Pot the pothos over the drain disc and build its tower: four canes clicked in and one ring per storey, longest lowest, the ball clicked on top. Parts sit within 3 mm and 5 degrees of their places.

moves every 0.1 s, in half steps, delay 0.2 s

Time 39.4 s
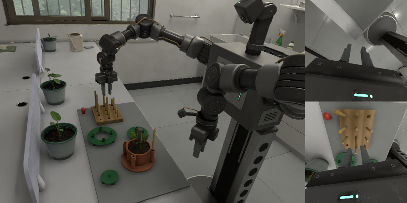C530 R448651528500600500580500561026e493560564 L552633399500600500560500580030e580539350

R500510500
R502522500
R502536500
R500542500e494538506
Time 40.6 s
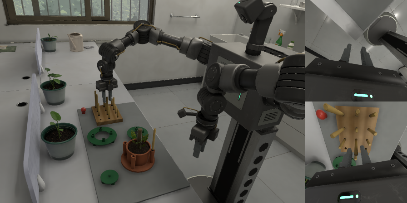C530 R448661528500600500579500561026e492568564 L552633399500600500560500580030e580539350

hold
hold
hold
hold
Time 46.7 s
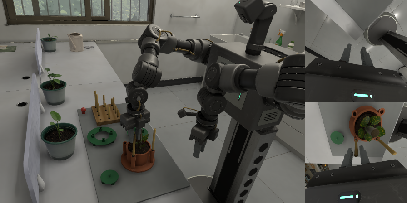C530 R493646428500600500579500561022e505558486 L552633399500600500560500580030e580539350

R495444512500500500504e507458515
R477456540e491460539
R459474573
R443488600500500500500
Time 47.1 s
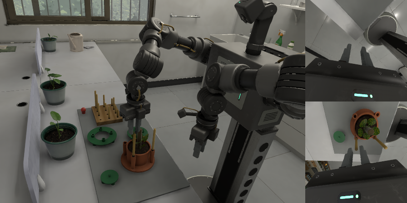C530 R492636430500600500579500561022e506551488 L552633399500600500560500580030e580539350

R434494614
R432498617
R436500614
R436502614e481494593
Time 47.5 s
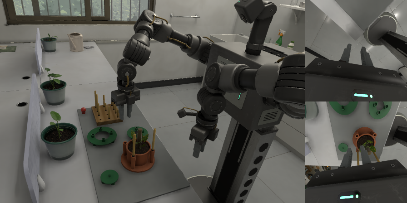C530 R480633451500600499579500561026e499547505 L552633399500600500560500580030e580539350

R434504616e488494587
R434506616e490502584
R432508617e492506580
R434508616e497506572
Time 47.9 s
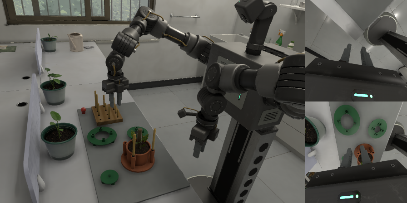C530 R466634475500600500579500561026e494546525 L552633399500600500560500580030e580539350

R434510616e497508564
R436514612
R434516614
R434520616e493536546
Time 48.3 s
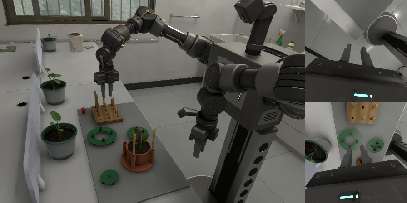C530 R452636499500600499579500561026e493548541 L552633399500600500560500580030e580539350

R434524616e491538535
R438532606e490542521
R445538592e489546511
R466544560
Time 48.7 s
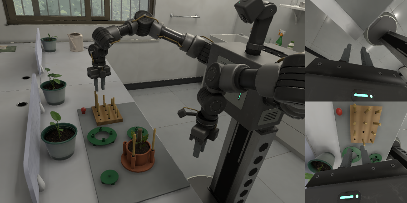C530 R438640523500600499579500561026e492554550 L552633399500600500560500580030e580539350

R484542527
R495532508
R500518500
hold
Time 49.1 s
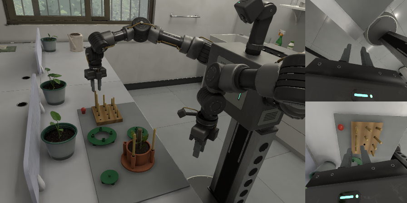C530 R432649534500600500579500561026e490562552 L552633399500600500560500580030e580539350

hold
R500500500
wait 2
R500510500
R500522500
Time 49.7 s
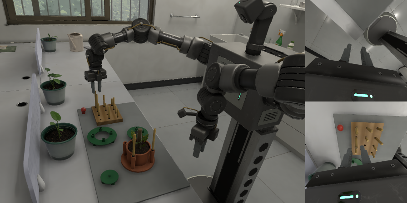C530 R432651534500600500579500561026e490564552 L552633399500600500560500580030e580539350

R500534500e494534502
R500542500e494542504
R500540502
R500530500
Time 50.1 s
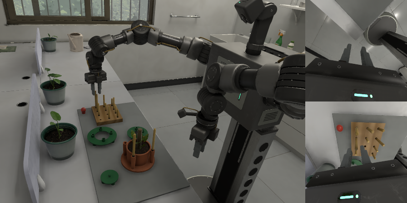C530 R432655533500600500579500561026e489567552 L552633399500600500560500580030e580539350

R500514498
hold
hold
R502500500500500500474
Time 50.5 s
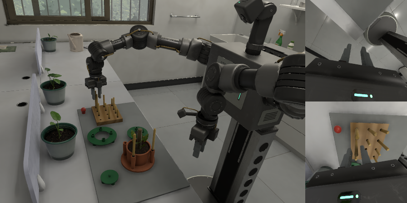C530 R432661534500600500579500561026e488572552 L552633399500600500560500580030e580539350

hold
hold
hold
hold
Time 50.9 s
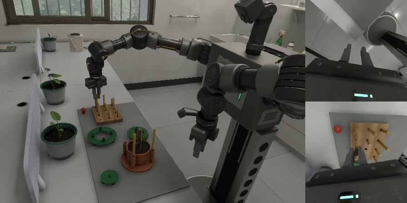C530 R432661534500600500579500561009e488572553 L552633399500600500560500580030e580539350

hold
R500482500
R502460500
R512438505
R528424506
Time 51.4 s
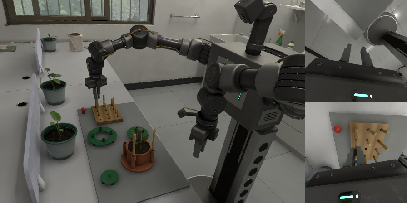C530 R432660534500600500579500561009e488572553 L552633399500600500560500580030e580539350

R553414492
R574412471e529430546
R588420448e530428532
R593436430e527432512
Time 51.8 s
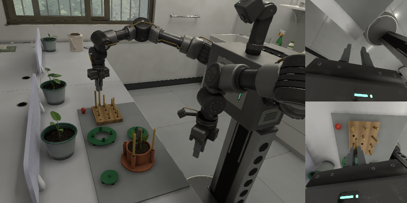C530 R438646534499600500579501561009e492562560 L552633399500600500560500580030e580539350

R596452419e518446495
R595462410e511460483
R591472404e507460464
R589480402e504460450
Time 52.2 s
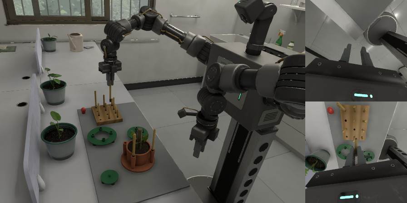C530 R456632521499600500579501561009e497548564 L552633399500600500560500580030e580539350

R589486400e500468442
R590492396
R588500394
R584504392
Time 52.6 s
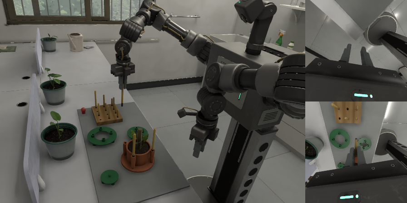C530 R475627501499600500579501561009e499540556 L552633399500600500560500580030e580539351

R580512391e497494400
R576518391
R568528395
R555538406
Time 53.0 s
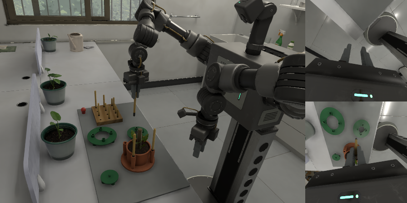C530 R492627479499600500579500561009e497538538 L552633399500600500560500580030e580539351

R530544438
R508540470
R499528492
R498518500
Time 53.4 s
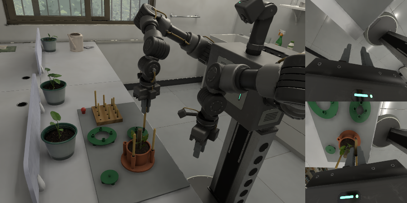C530 R503634461500600500579500561009e497543518 L552633399500600500560500580030e580539351

hold
R502504500
hold
hold
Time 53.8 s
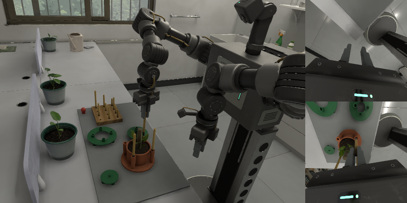C530 R503639460500600500579500561009e496546516 L552633399500600500560500580030e580539350

hold
R500510500
R500522500
R500532500
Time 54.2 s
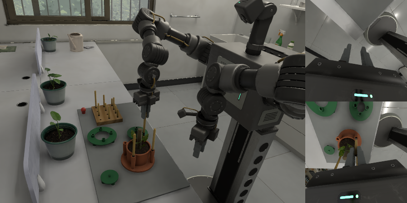C530 R503639460500600500579500561009e496546516 L552633399500600500560500580030e580539350

R500536500e495518492
R500534500
R500526500
R500520500
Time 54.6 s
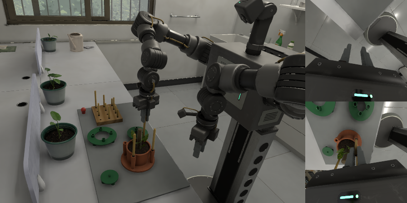C530 R503645460500600500579500561009e495550515 L552633399500600500560500580030e580539350

R500518500
R498508500
R500498500
R500496500
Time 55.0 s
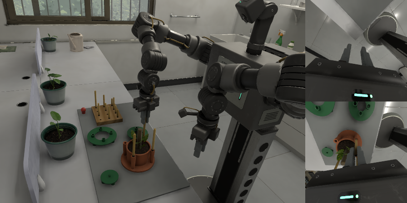C530 R503646460500600500579501561009e495551515 L552633400500600500560500580030e580539350

R500494500
hold
hold
hold
R500500500
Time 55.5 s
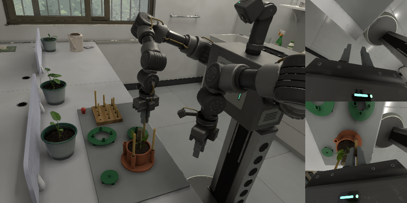C530 R503646460500600500579500561009e495551515 L552633399500600500560500580030e580539350

R500502500500500500513
R500502500
hold
hold
hold
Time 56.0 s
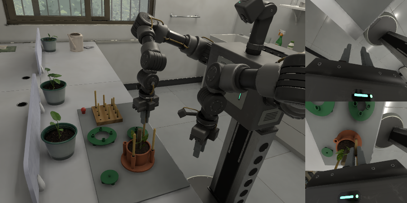C530 R503646460500600500579500561009e495551515 L552633399500600500560500580030e580539350

hold
hold
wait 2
R500480500
R500460502
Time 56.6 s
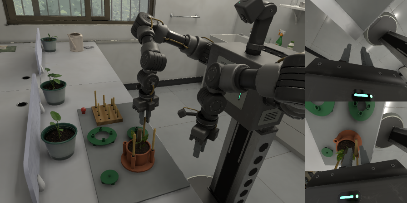C530 R503646460500600500579500561022e495551515 L552633399500600500560500580030e580539350

R498446504
R491444511500500500504
R467460538
R439482568e495486572
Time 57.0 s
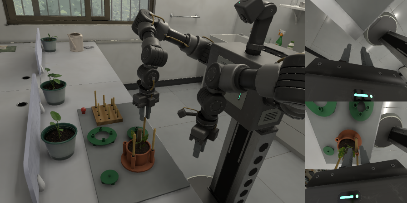C530 R503640460500600500579500561022e496546516 L552633399500600500560500580030e580539350

R419496591e492496588
R411502600e494502592
R408506604
R408508604
